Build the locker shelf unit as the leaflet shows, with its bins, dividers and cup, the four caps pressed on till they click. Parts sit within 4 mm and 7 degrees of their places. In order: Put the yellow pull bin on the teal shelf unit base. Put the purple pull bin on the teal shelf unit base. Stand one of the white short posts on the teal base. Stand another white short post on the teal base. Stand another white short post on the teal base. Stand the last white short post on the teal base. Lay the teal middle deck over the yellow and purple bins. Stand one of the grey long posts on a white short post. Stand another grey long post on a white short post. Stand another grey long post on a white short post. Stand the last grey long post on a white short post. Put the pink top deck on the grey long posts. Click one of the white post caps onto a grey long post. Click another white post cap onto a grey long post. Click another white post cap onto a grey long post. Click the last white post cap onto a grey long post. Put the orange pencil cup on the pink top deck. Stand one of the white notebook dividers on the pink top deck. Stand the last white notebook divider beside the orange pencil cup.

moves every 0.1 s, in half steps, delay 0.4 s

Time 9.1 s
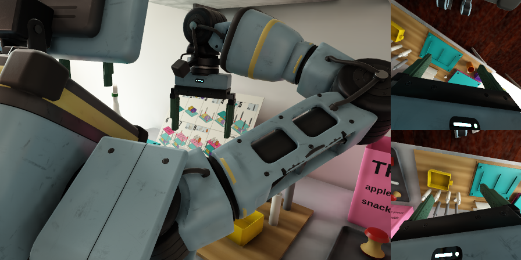C517 R505543389500600500405500532110e562513343 L436521409500600500405499532110e367496424

hold
R500496500e502508509 L500496500e504502505
R499484498e502518526 L499484498e511504512
R499470498e500518537 L499468498e515496514
R500456500e496508538 L500456500e517484510
R500446500502500499500e492486526 L500446500502500499500e518476504
R499452498e494470509 L499452498e511472502
R499456498e496460498 L499456498e505464496
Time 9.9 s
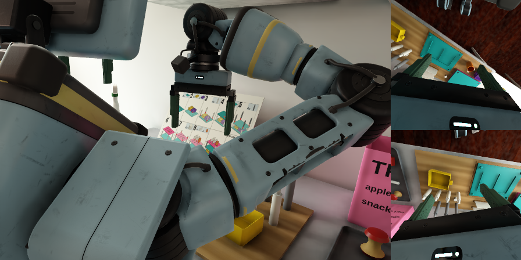C517 R505541388500600500405500532110e562515346 L436519409500600500405499532110e368496426

R500458500e496458495 L500460500e501460494
R500460500e496458495 L500462500e500458493
R500460500e498458494 L500460500e500458493
R500458500e496458495 L500456500e500456493
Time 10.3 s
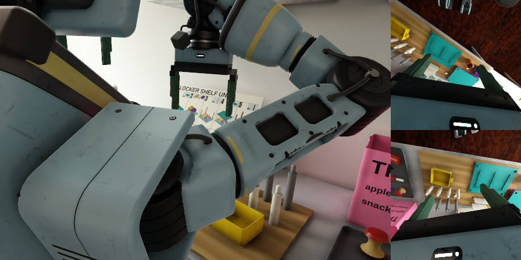C517 R505531388500600501405500532110e561513351 L436509409500600501405500532110e371491427

R501456502e496456495 L500456500e500456493
R501462502e498458494 L501462502e498458494
R501478502498500501500e500466493 L502476503498500501500e496466498
L501492504
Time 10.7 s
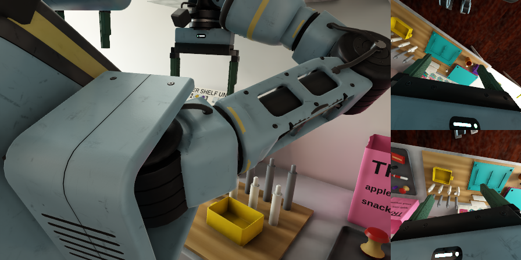C517 R505522388500600501405500532110e560504350 L436500409500600501405500532110e371482425

hold
L500502500
hold
hold
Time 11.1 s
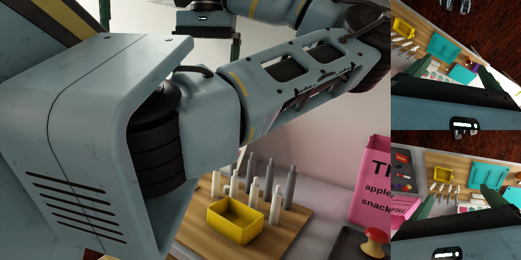C517 R505514389500600500405499532110e560495349 L436492409500600500405499532110e370474424

hold
B501502498
B503507493
B505513487
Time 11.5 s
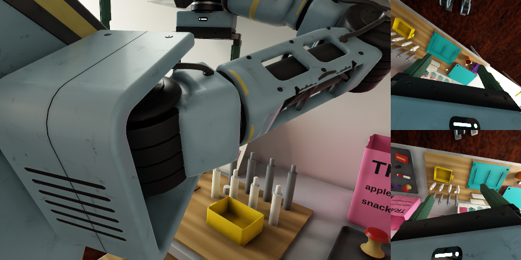C517 R505514389499600500405499532110e560495348 L436493409500600500405499532110e370474424

B507519482
B509523478
R497500502 B510527474
B512530470
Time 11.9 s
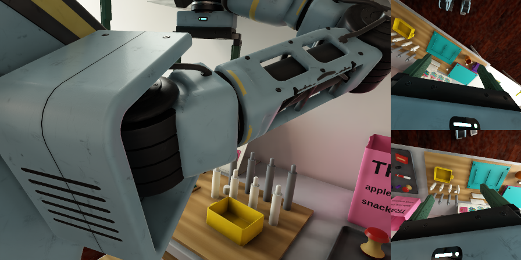C517 R505514389499600500406499533110e559495348 L436492410499600500406499533110e370473426

B513533467
B514535466
B515536465
B515536465
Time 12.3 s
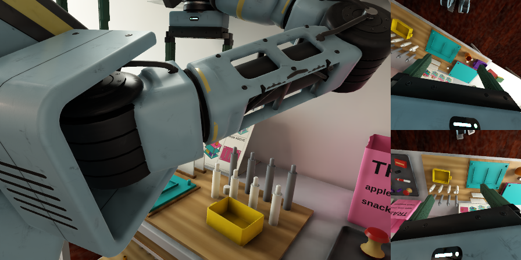C517 R500514390499600500408499540110e553495346 L434493417499600500408499540110e369473435

B514535465
B513533467
B512531469
B511528473
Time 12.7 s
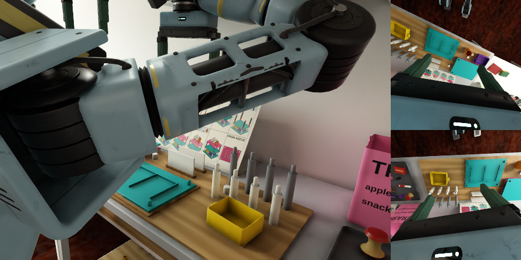C517 R495514393500600501413499549110e543495343 L432492426500600500413499549110e369473451

B510524476
B508519481
B506514486
B503509491
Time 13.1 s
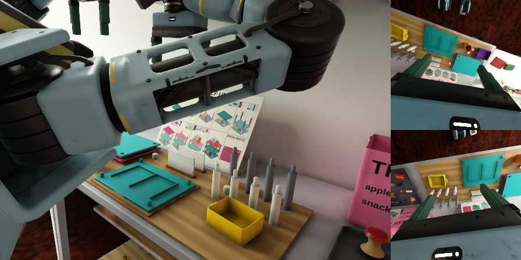C517 R491514396500600501418499557110e533495342 L431493435500600500418500558110e371473466

hold
hold
hold
hold
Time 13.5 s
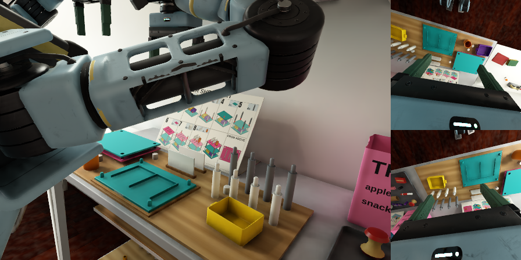C517 R489514398500600500421499562110e528495341 L431493440500600500421500562110e373473475

hold
hold
L500500500
hold
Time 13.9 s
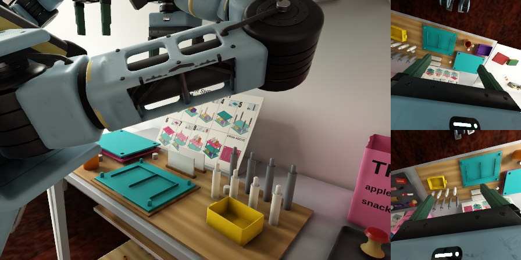C517 R489514397500600501421499562110e527495341 L431492440500600500422499562110e373473476

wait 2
R511522494500510500460e502498476 L487520512500500500460e472498509
R523546488500522500460e503498448 L473546528500500500460e450510523
R533570480500538500460e507512432 L460570543500498500460e428520531
R540588477500552500460e509534433 L451586552500498500460e418534537
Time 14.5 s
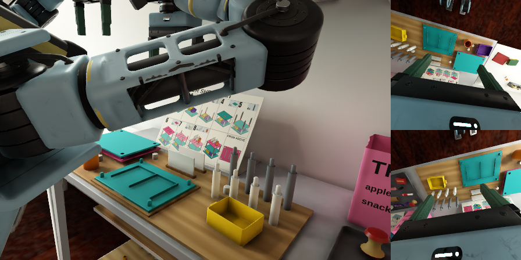C517 R489514397500600501421499562110e527495341 L431493440500600500422499562110e373473476

R546596475500564500460e509546436 L445592557500498500460e417552540
R546596475500572500473e504548439 L445594559500498500468e420564537
R543592478500574500500e501544444 L445594559500498500500e420566530
R540588477500574500500e500542450 L443594558500498500500
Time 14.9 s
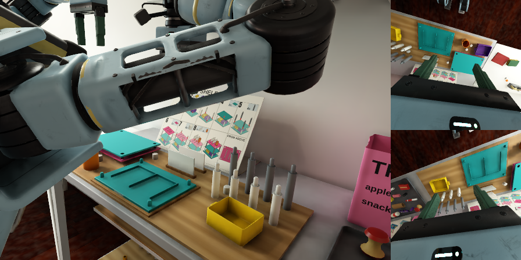C517 R493523395500600500432500574073e528495332 L426502445500600500421499562079e364476480

R540586477500572500500e497536450 L443594558500498500500
R542588476500572500500 L445596557500496500500
R542590476500574500500 L446596558
R544594475500572500500 L445596559500498500500
